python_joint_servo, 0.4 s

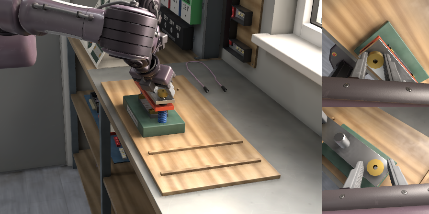R joints 91 51 -111 123 -31 -25 -77, 480 -44 145, 48 47 -74, 69 -72 0, 45. L joints 109 32 -119 101 -69 12 22, 481 148 141, 0 0 -100, 71 -71 0, 29. Torso joints 764. Base. Camera 60 -1318 698, 28 87 -41, 95 -30 3
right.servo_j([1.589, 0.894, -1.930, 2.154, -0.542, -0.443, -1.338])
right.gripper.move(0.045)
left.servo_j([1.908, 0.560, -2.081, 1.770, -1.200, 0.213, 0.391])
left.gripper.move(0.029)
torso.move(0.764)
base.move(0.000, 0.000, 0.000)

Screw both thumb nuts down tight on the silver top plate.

right.servo_j([1.671, 0.755, -1.876, 2.067, -0.833, -0.303, -1.137])
left.servo_j([1.906, 0.559, -2.081, 1.770, -1.198, 0.212, 0.393])
left.gripper.move(0.000)
